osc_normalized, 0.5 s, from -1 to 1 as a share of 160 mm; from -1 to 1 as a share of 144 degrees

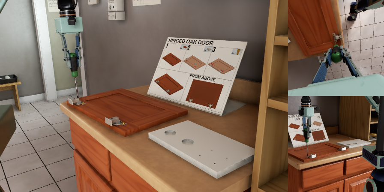R 272 506 193, 1 -2 -100, -90 -44 -1, 30. Base. Camera 319 -657 378, 20 93 -29, 98 -22 -3

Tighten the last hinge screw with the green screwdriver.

[0.003, 0.012, -0.002, 0.003, -0.011, -0.425, 0.67, 0.000, 0.000, 0.000]
